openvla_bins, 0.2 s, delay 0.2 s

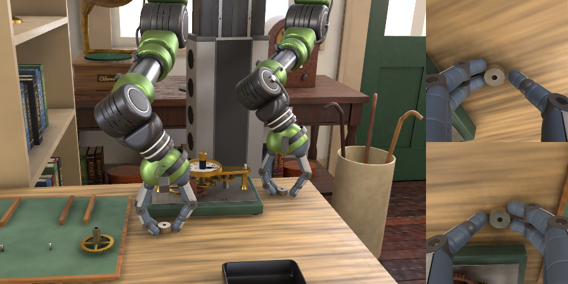R -89 156 858, -2 95 32, -99 3 -16, 25, tips 0 -21 145, 12 21 147, -12 22 146. L 160 105 1023, -2 95 31, 96 11 -26, 28, tips 0 23 146, 12 -21 147, -12 -22 147. Base. Camera 441, 2 -95 -32

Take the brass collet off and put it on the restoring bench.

128 109 122 128 128 128 72 128 124 128 128 134 128 128 132 128 128 107 121 128 128 128 58 128 129 128 128 128 128 128 128 128 128 128 128
